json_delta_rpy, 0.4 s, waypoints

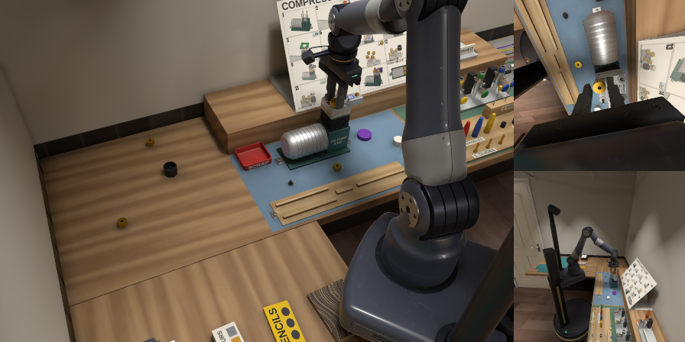R 372 -335 185, 1 0 -100, 83 -55 0, 29. Base. Camera 79 685 964, 32 -63 -71, -89 -46 1

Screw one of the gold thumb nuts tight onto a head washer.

{"arm": {"position": {"x": 0.5, "y": 0.5, "z": -0.2}, "rotation": {"roll": -0.2, "pitch": 0.3, "yaw": 18.4}, "grip": 0.02}, "base": {"forward": -0.1, "left": -0.1, "turn_left": 0.0}}
